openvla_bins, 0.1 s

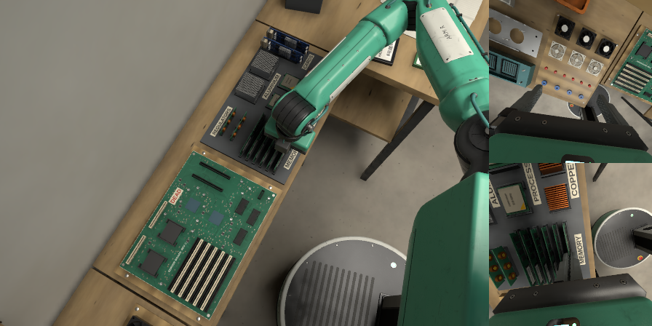R 108 -40 1036, 3 30 95, 88 45 -17, 2. L -169 447 642, 1 35 94, 27 -90 33, 110. Base. Camera 981, 0 -35 -94

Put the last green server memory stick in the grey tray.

128 128 128 128 128 128 1 128 128 128 128 128 128 255 128 128 128
